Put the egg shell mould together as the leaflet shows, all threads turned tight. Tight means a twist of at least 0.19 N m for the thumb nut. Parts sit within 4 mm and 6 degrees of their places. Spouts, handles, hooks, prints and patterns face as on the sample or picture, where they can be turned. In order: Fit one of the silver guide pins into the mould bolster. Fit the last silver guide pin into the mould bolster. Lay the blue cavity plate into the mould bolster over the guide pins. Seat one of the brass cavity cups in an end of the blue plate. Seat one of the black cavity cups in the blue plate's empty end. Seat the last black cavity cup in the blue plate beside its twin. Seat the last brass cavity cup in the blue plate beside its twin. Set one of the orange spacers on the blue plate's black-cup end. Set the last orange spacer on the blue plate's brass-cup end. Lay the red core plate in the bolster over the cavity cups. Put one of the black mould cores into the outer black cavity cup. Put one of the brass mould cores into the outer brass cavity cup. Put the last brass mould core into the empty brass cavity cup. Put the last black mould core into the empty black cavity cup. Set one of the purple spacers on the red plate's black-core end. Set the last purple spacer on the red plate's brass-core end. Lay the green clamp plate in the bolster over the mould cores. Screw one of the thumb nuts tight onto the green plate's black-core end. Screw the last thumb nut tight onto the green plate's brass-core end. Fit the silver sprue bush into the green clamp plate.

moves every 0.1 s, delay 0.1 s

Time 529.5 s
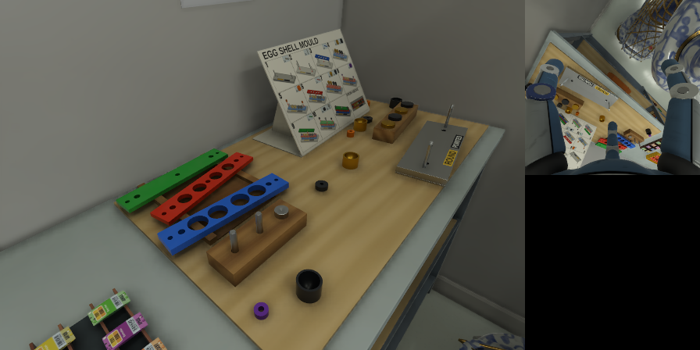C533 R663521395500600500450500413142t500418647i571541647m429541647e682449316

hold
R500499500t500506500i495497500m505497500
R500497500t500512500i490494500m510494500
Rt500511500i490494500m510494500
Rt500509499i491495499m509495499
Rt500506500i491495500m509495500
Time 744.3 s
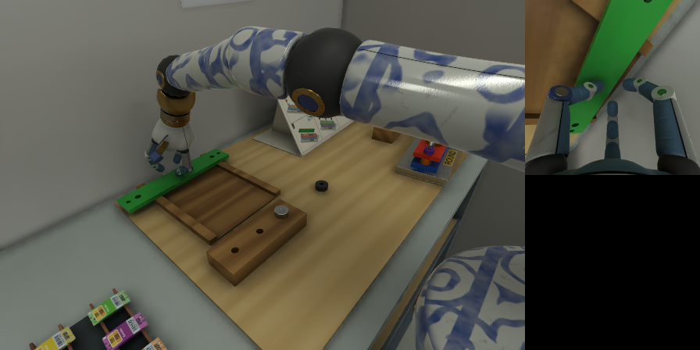C533 R438591405471593524430462561034t500477645i523513646m477513647e515521335

R510501491496500495500t500494502
R511502491496500494500t500494502
R511502491495500494500t500494502
R511502491495500495500t500494502
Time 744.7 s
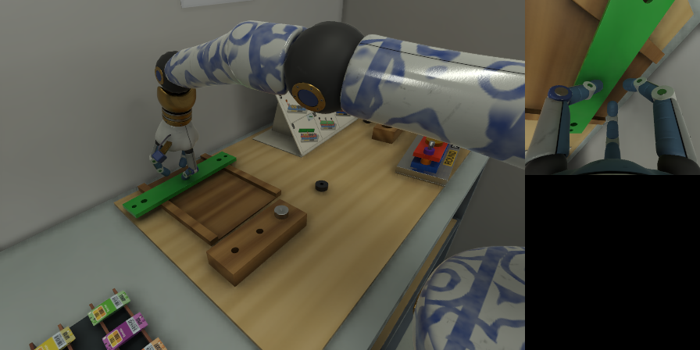C533 R443591401478596518427472563035t500475646i523513646m477513647e515520334

R511503491496500495500t500494502
R511503490496500494500t500493502
R511503491496500494500
R511503492496500495500t500493502
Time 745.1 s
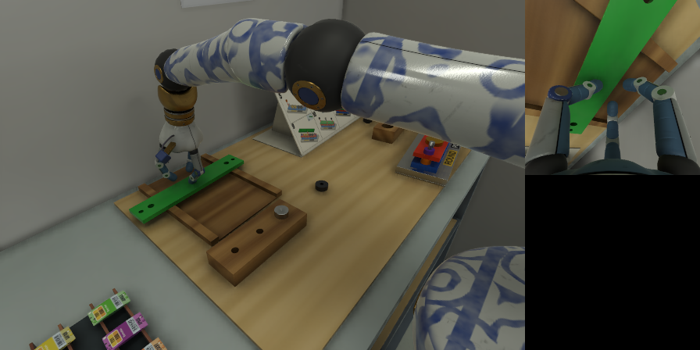C533 R448592396487599511425483564036t500475646i523513646m477513647e515519334

R511503491495500495500t500493502
R509502492496500496500
R506502495498500497500t500493502
R504497497499500498500
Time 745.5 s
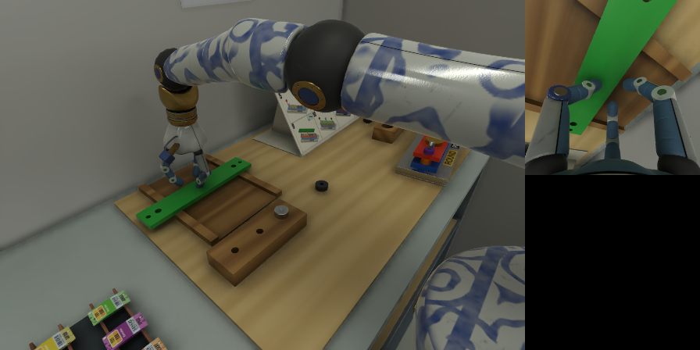C533 R452592393494600505424492565037t500473647i523513646m477513647e515519334

R502492499
R500488500
R499487500t500502499
R500492500t500505498
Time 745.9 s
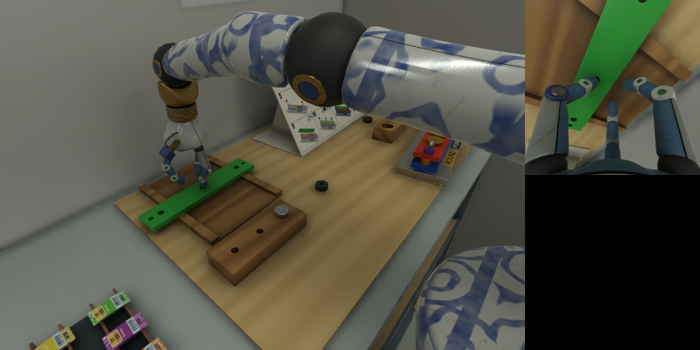C533 R453589392495600504424493565041t500467648i523513646m477513647e515517334

Rt500505498
hold
Rt500502500
hold
hold
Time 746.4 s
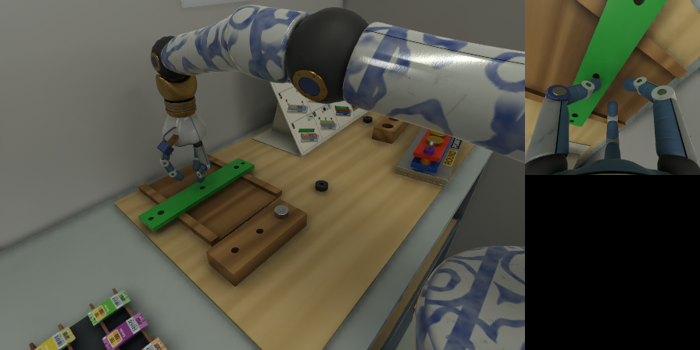C533 R453587392495600504424493565037t500473647i523513646m477513647e515517334

R502499499499500499500t500497500i503502500m497501500
R503497497t500492500i508505500m493504500
R504497496499500498500t500487500i512507500m488507500
R504496496498500498500t500484500i514508500m485509500
R504496497498500498500t500482500i515509500m484509500
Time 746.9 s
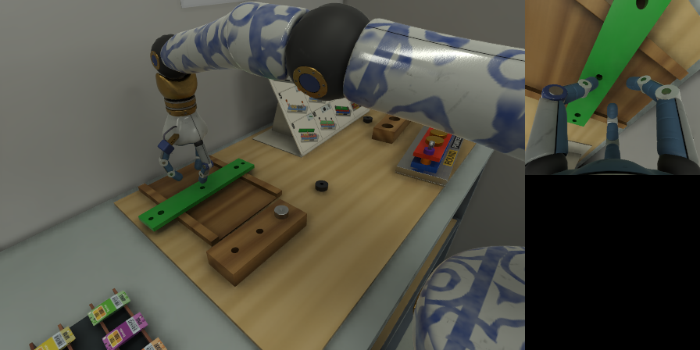C533 R454586391497600503424495565052t500466647i529517647m471517647e515516333

R504497498499500498500t500483500i515509500m484509500
R502498498
hold
hold
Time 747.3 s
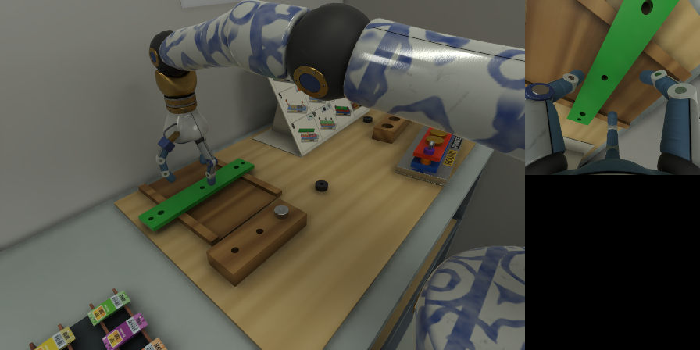C533 R455585390499600501424498565092t500445647i546527647m453527647e515516334

hold
hold
R501503500
R502507499499501500500
R502512499i501500500
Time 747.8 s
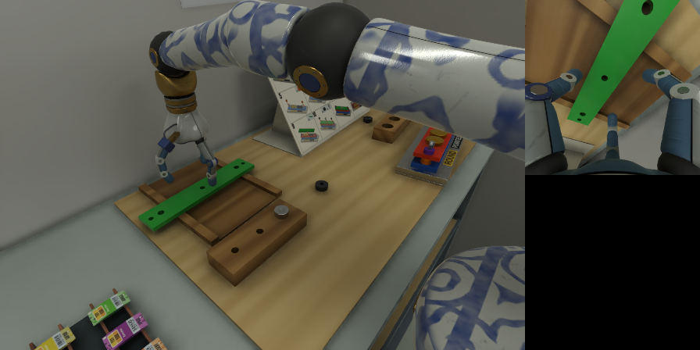C533 R456586390499600501424499565097t500444647i548528647m451528647e515516333

R502516500500501499500e497509498
R501517500e497510497
R500515500500500500500e498508499
R500510500
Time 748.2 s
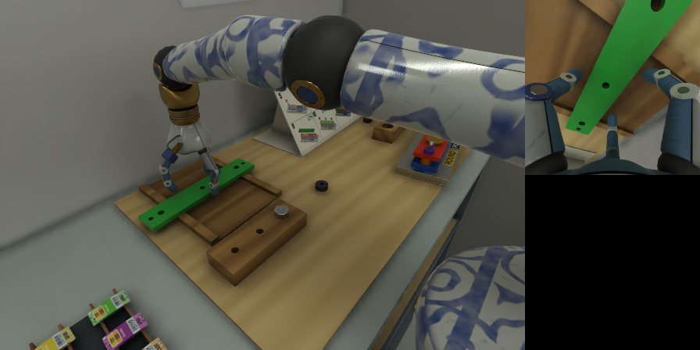C533 R456592390500600501425500566097t500444647i549528647m451528647e514519333

R500507499
R500504499
hold
hold
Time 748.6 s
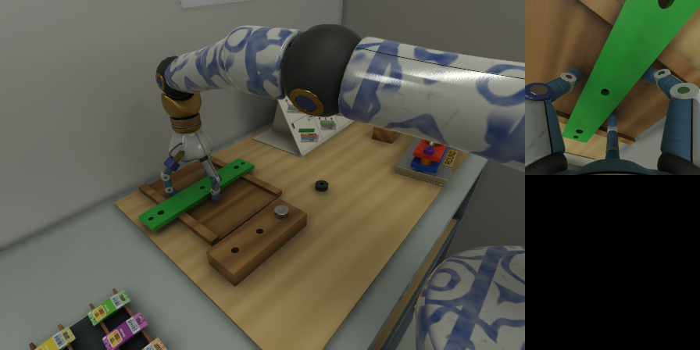C533 R456596390500600500425500566097t500444647i549528647m451528647e514520333

R500499500
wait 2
Rt500502500i498499500m502499500
Rt500508500i493496500m506496500
Rt500511500i490494500m510495500
Rt500509500i490494500m510494500
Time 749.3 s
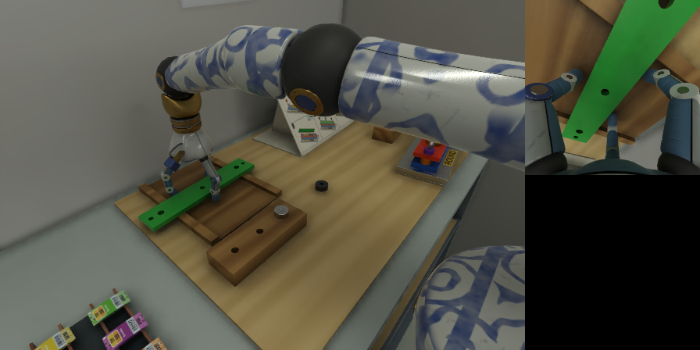C533 R456596390500600500425499566088t500448647i545526647m454526647e514520333

Rt500509500i490494500m510494500
Rt500500499i499500500m501500500
Rt500506499i494496499m505496499
Rt500512498i488491497m511492497
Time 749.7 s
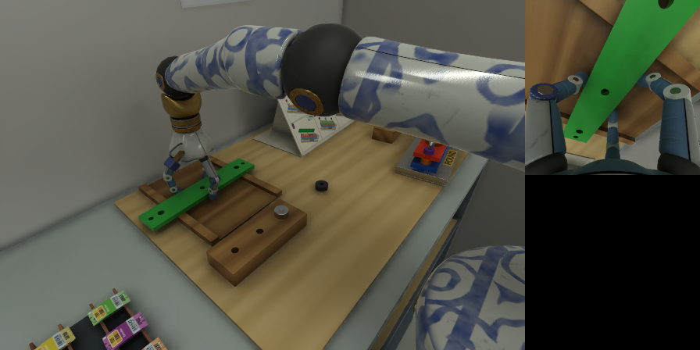C533 R456596390500600500425499566074t500453647i538523647m462523647e514520333

R500499500t500516497i484488495m516489495
R500495500t500516497i488489496m512490496
R502489500t500521496i489487497m511488497
R511483500t500520496i493487497m507487497
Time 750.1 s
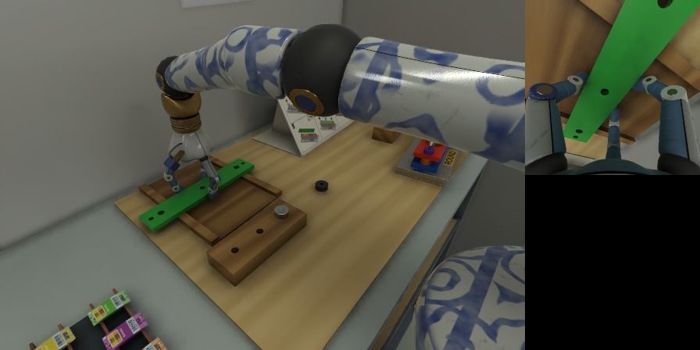C533 R456595390500600500425499566063t500454647i529521645m471521645e514519333

R523481501i494486497m506486497
R536481501
R546484501500499500500i495485497m504485497
R550487501
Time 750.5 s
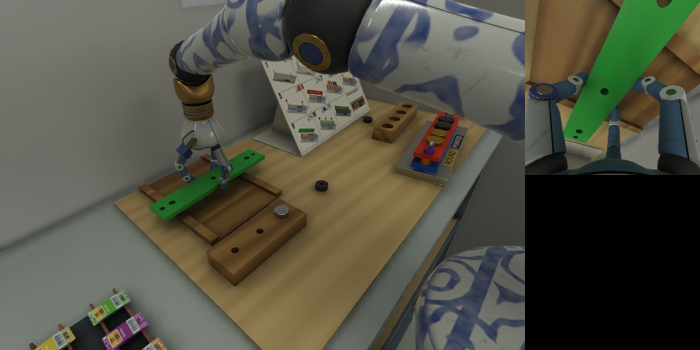C533 R468588390499600501425499566062t500454647i529521645m471521645e517499327

R552489502499499499500
R553490502499499498500t500520496i496485497m503486498
R553490502500499499500
R552489502500499499500i498484497m502486498
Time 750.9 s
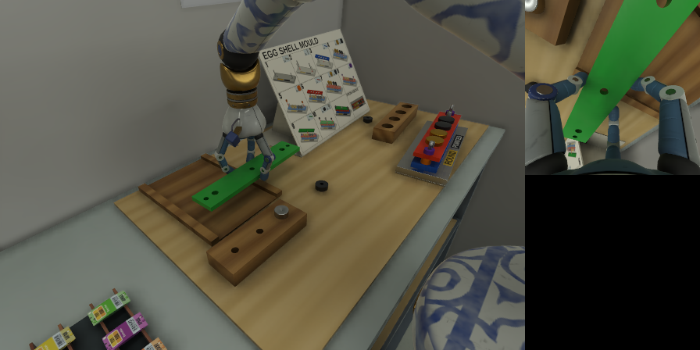C533 R491584390499600500424499564063t500453647i529520645m470520645e525483324

R552489503e519479498
R551490503499499499500
R552490502
R552490503500499499500
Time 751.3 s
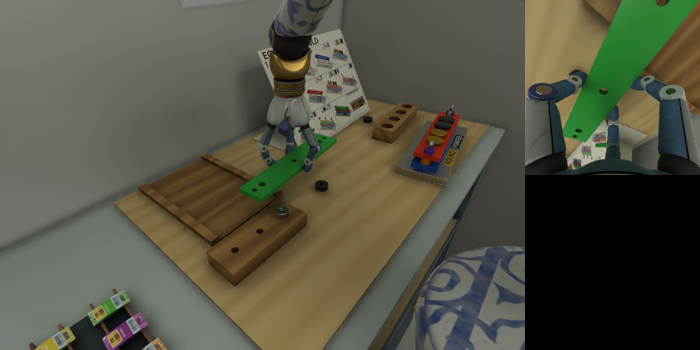C533 R511580391499600500423499563063t500452647i530519645m470519646e533476324

R551490502
R551490502
R552490503499499499500
R551490503
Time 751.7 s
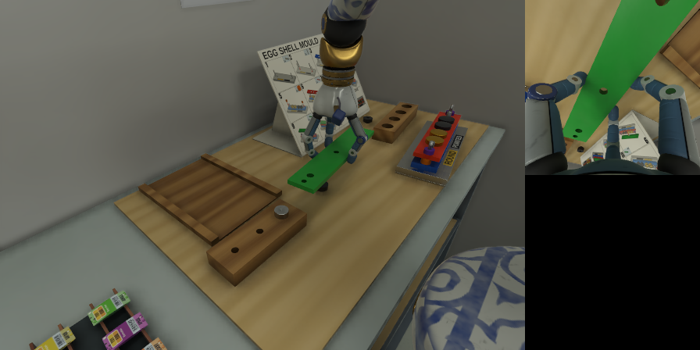C533 R537576391499600500422499562063t500452647i530519645m470519646e546466325

R551490502500499499500
R550490501500499499500e518492502
R549490502e516494503
R542492502500499499500
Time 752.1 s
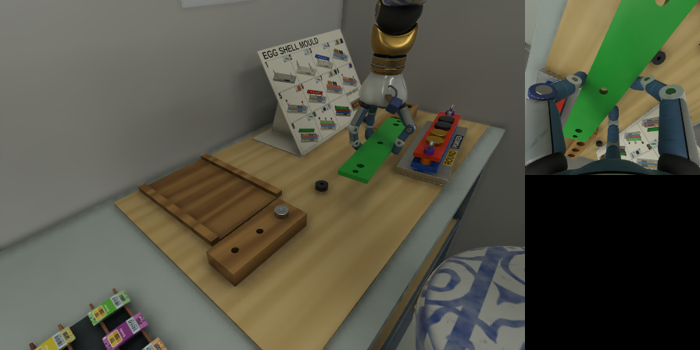C533 R557573392499600500421499561063t500452647i530519645m470519646e553463326

R535493501
R524495501
R514496501
hold
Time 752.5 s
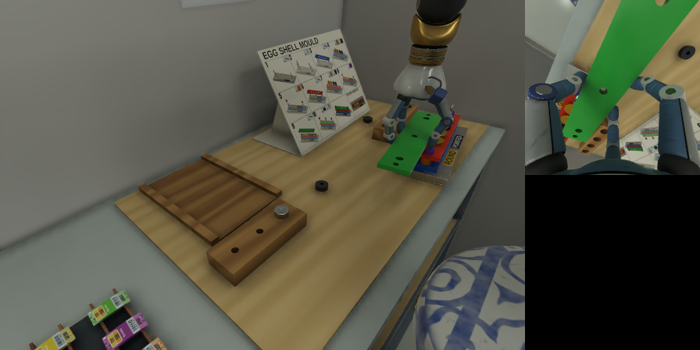C533 R573570392499600500420499560063t500452647i530519645m470519646e560461327

R502498500
hold
R500499500
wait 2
B500498500
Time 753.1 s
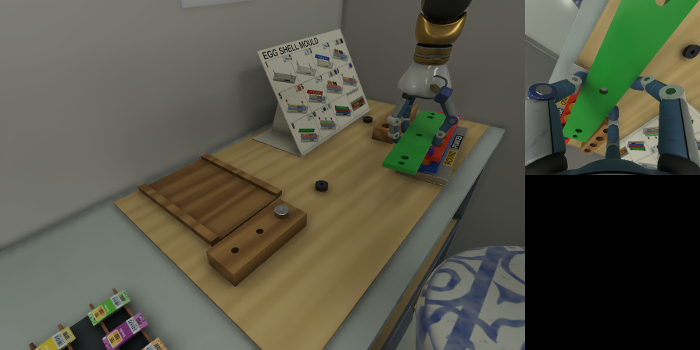C533 R574570392500600500420500560063t500452647i530519645m470519646e560461327

B500491500
B500480500
B500470500
B500463500
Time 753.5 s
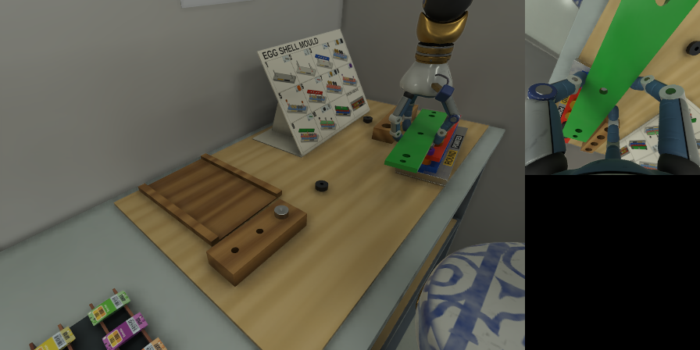C533 R577570395500600501420500560063t500452647i530519645m470519646e563461330

B500457500
B500453500
B500451500
B500452499
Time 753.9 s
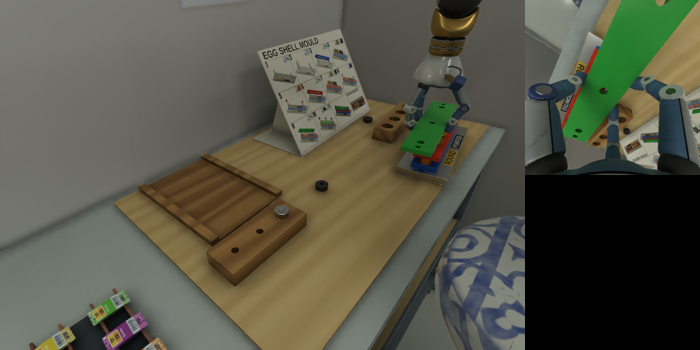C533 R592570411500600500420500560063t500452647i530519645m470519646e580461347

B500456499
B500462500
B500469500
B500477500
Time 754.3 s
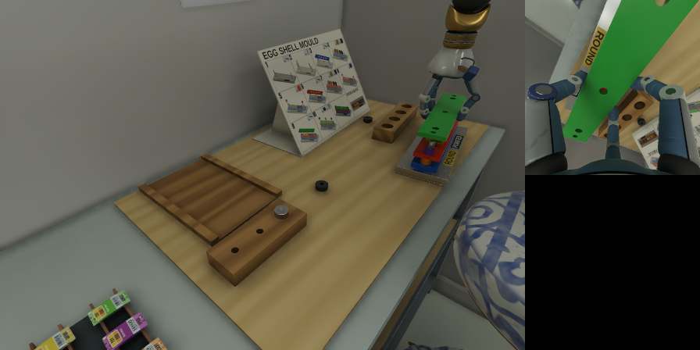C533 R604570423500600500420500560063t500452647i530519645m470519646e590461357

B500487500
hold
hold
Ri498486498m501486498
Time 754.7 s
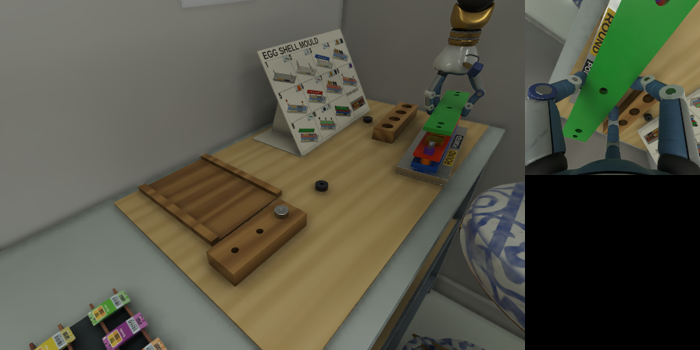C533 R609570428500600500420500560063t500452647i530519645m470519646e594461362

hold
hold
hold
R500502500
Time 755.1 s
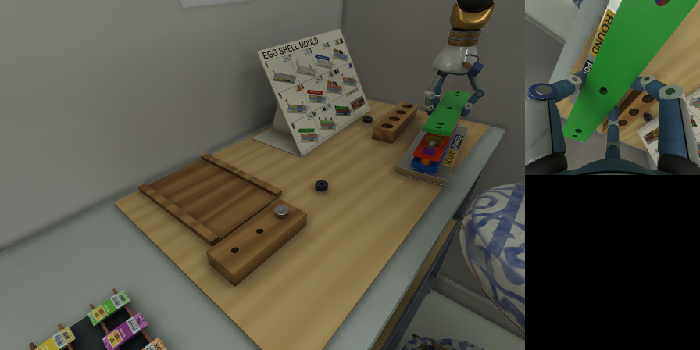C533 R609570428500600500420500560063t500452647i530519646m470519646e594461362

R500505500
R500507501
R500506500
R500503500
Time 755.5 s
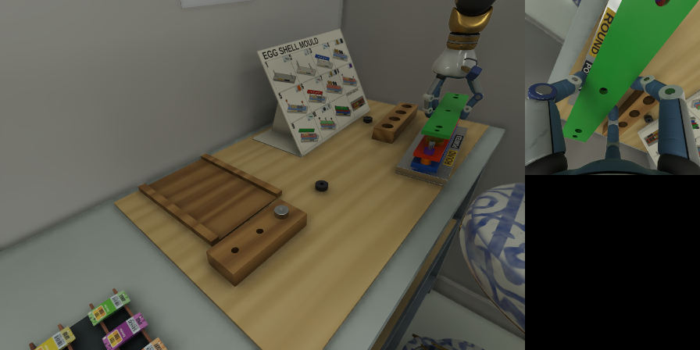C533 R609573428500600500420500560063t500452647i530519646m470519646e594462364

hold
hold
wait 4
R499501500
R498504501501500501500
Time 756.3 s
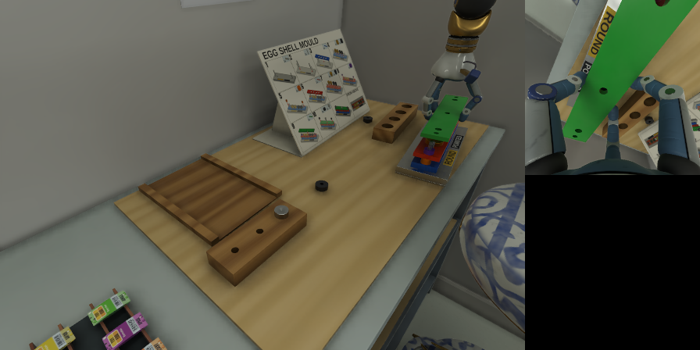C533 R609574428500600500420500560063t500452647i530519646m470519646e594462364

R499506501501500502500
R500507500
R500506500
R499505500
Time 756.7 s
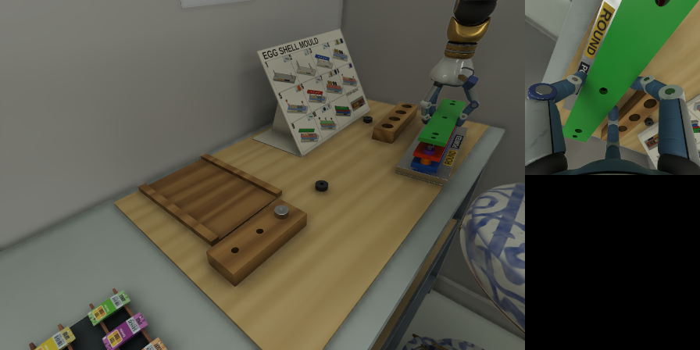C533 R608577428498600501420497560063t500452647i530519646m470519646e594463366

hold
hold
hold
hold
R501502499
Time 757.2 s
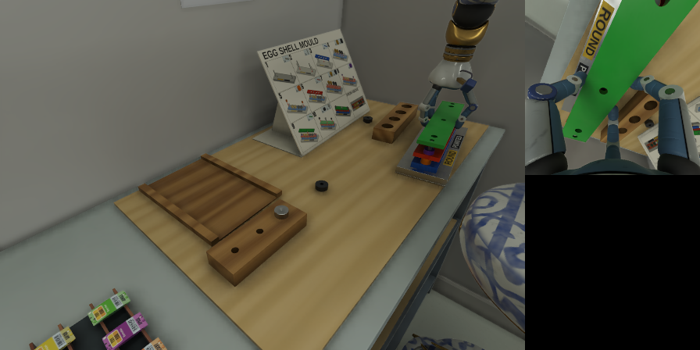C533 R608578428498600501420498560063t500452647i530519646m470519646e594464367

R501505499501500500500
R500506500
R500507500
R500504500
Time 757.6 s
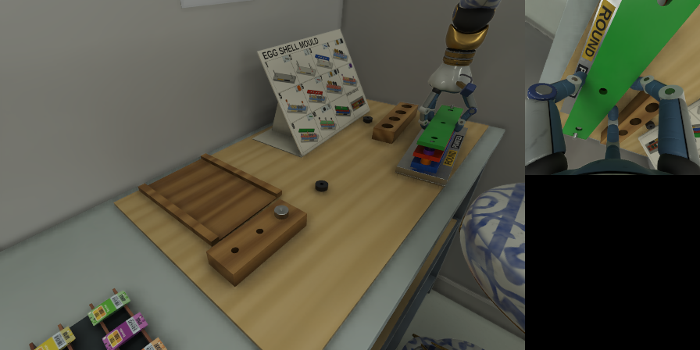C533 R608580428498600502420497560063t500452647i529519646m470519646e594465367

hold
hold
hold
R500495500
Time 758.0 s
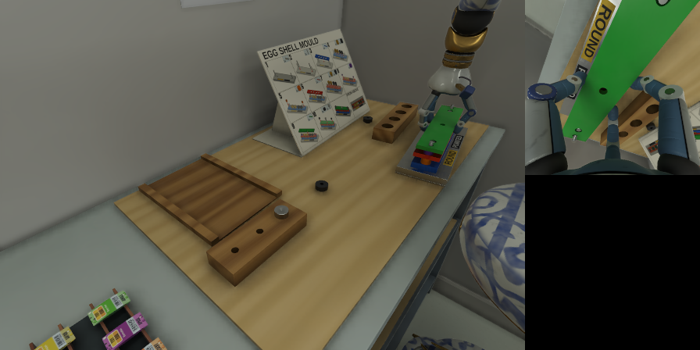C533 R608581428498600502420497560063t500452647i530519646m470519646e594465368

R500490500
R499484500501500500500
R499481499501500499500
R500483499
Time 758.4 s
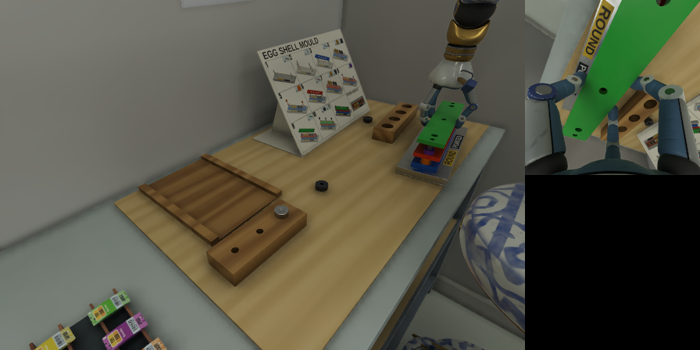C533 R608577428498600503420496560063t500452647i530519646m470519646e594463366

R500488500
hold
R500497500501500500500
hold
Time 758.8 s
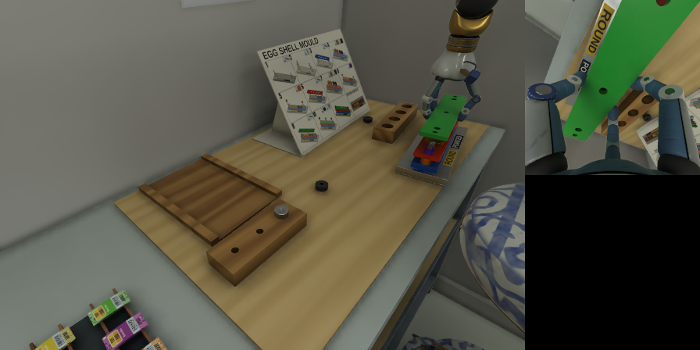C533 R608573428499600504420497560063t500452647i530519646m470519646e595461362

hold
hold
R500503500499500500500
R500506500
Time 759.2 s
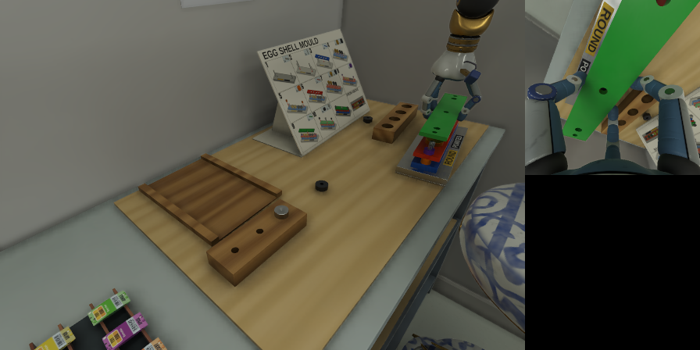C533 R608573428499600504420496560063t500452647i530519646m470519646e595461362

R500507501
R500508500
R500507500
R500505500
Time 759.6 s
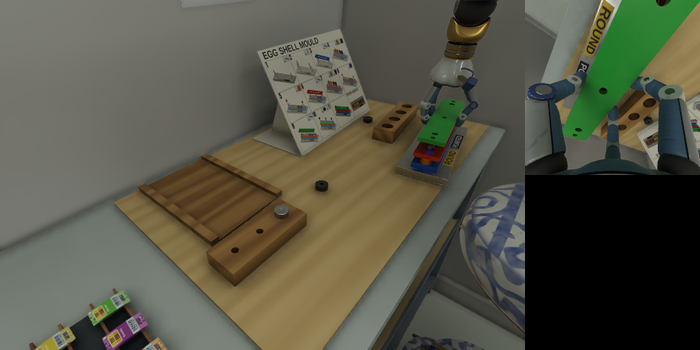C533 R608577428499600504420497560063t500452647i530519646m470519646e595463365

hold
hold
hold
R500502499
R501506499
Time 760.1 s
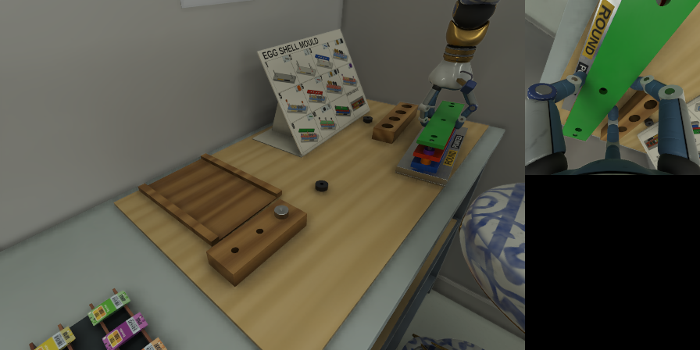C533 R608578428499600504420497560063t500452647i530519646m470519646e594463366

R501507500
R500507499
R500503500
hold
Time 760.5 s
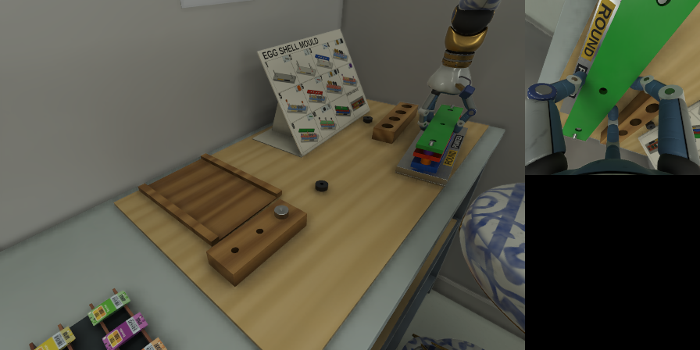C533 R608581428499600503420497560063t500452647i530519646m470519646e594464367

hold
R500500500t500517497i496494498m503494498
Rt500506500i499497500m500497500
Rt500499500i501500500m499500500
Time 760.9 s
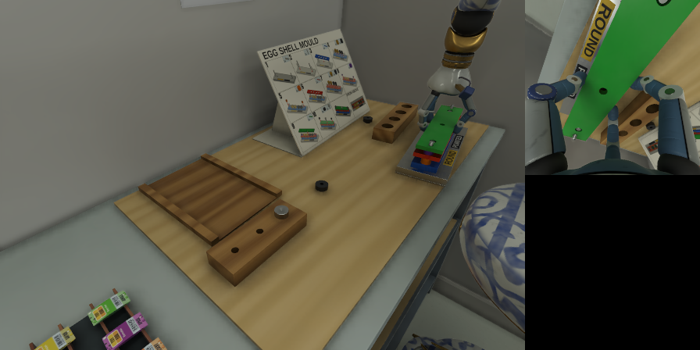C533 R608581428499600503420497560063t500452647i529519646m470519646e594465368

Rt500498500
Rt500498500i502500500m498500500
Rt500498500i503500500m497500500
Rt500495500i508503500m492503500
Rt500490500i519508500m482508500
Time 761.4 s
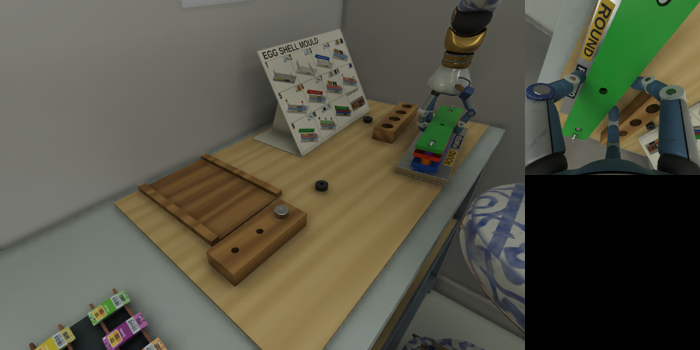C533 R608581428499600504420497560069t500448647i532521646m468521646e594465368

Rt500493500
Rt500498500i510505500m491505500
Rt500503500i502501500m498501500
Rt500504499
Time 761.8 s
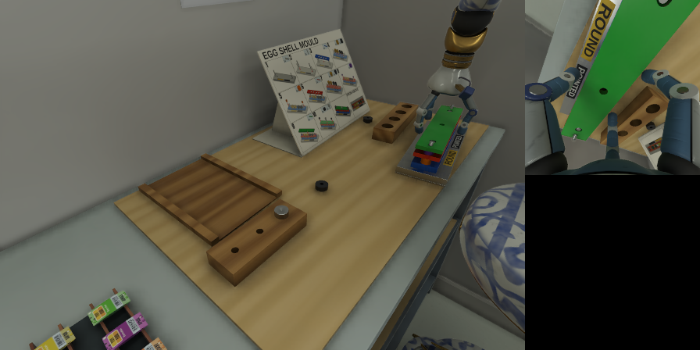C533 R608581428499600504420497560097t500441647i548528646m452528646e594465368

hold
Rt500502500
hold
Rt500502500i497498500m502498500
R500496500t500507500i493496500m507496500
R500490500t500511500i490494500m511494500
R499482501500499500500t500511500i490494500m511494500
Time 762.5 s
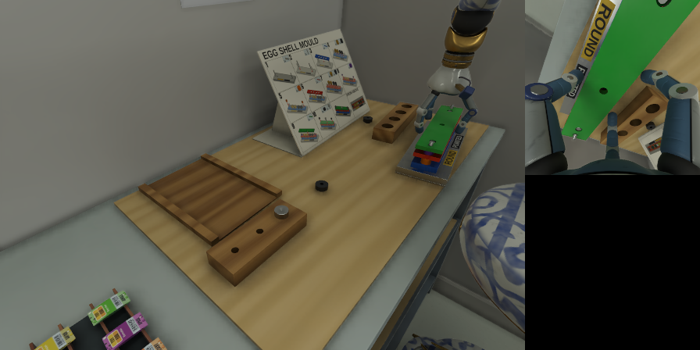C533 R608581428499600504420497560088t500447646i545526647m455526647e594464367

R497476505t500499500i490494500m510494500e498494490
R491478517500498500500i490494500m510494500
R484485530499496500500t500494500i490494500m510494500
R481498538499496499500t500508499i498499499m502499499
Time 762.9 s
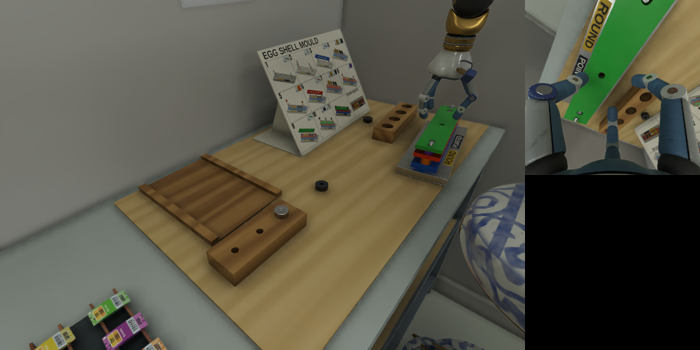C533 R605571434499600504419497558065t500451647i531518647m469518647e593464366

R479510540499497499500t500503500i499499500m501499500
R479515540500496500500t500506500i498499500m502499500
R479517540500496501500t500508500
R479517540500497501500t500512500
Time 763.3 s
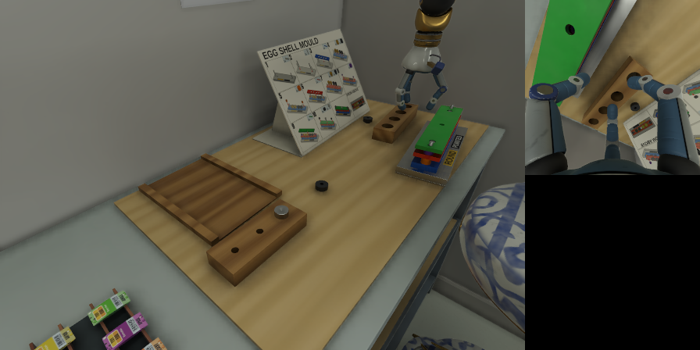C533 R598574449500600502416499554057t500455646i529516646m472516646e589474377

R479518541500497500500t500512500
R480518540501496500500t500503499i494496498m506496498
R480517538501496500500t500507498i487493496m513493496
R483514533501497501500t500501500i501500500m499500500
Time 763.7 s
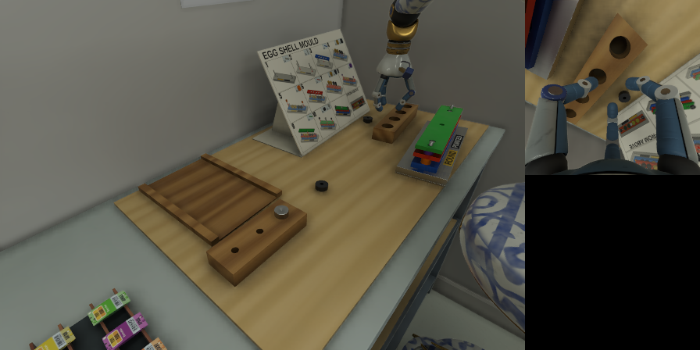C533 R589581467500600500413500549044t500468646i525515646m475514646e588492390

R487511527501498501500t500506499i497499499m503498499
R492507518t500500501i507504502m493504502
R495505511501499500500
R497502505
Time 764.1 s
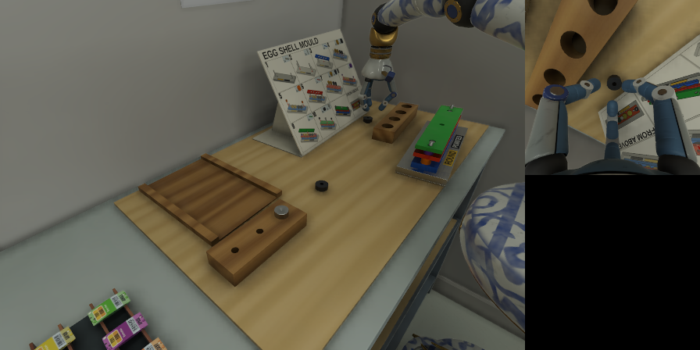C533 R583586479500600500411500546035t500472645i521512645m479512645e591510399

Ri502501501
R500500500500500501500
hold
hold
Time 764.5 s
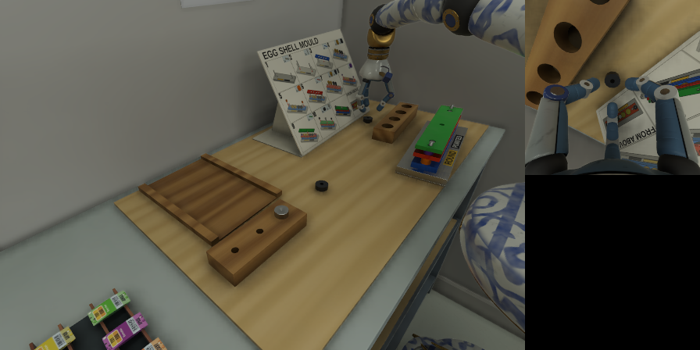C533 R582587480500600501411500546043t500470646i526515646m475515646e592512400

hold
R500503500
R500507500
R500512500
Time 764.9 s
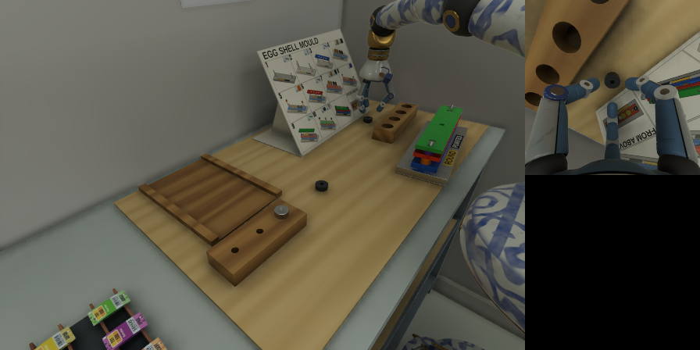C533 R582588480500600501411500546043t500470646i526515647m475515646e592512400

R500516500
R500517500
R500515500
R500510500
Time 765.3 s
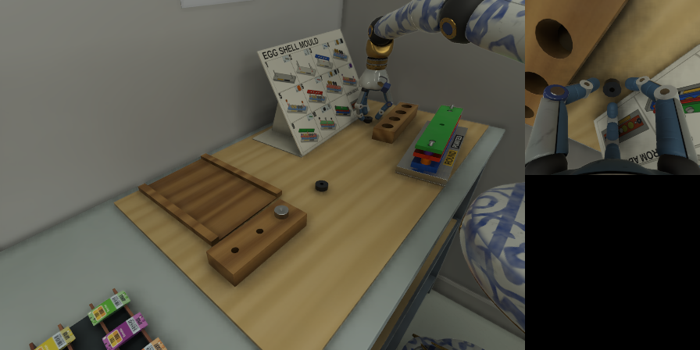C533 R582595480500600500411500546043t500470646i526515647m475515646e592516401

R501507500
hold
hold
hold
